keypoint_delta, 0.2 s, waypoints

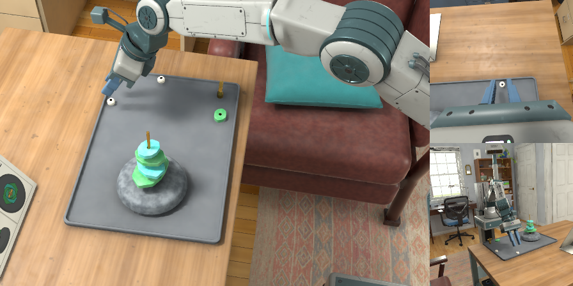R -175 802 768, -50 87 6, 11 0 99, 23. Camera 1747, 3 79 61, 100 -4 0

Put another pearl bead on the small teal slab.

R497524501
